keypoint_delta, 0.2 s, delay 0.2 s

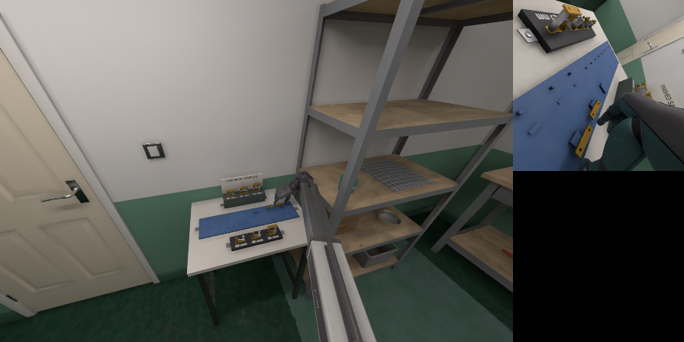R 150 737 805, -8 94 34, -97 0 -23, 33, tips 15 11 122, 15 83 123, 6 37 87, -9 32 78, -18 32 70. Base. Camera 783, 0 54 84, 100 0 0

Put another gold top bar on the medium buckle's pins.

R499520499505500500497500498t501500500i500500500m500500499r500500500l500500500 B500500500
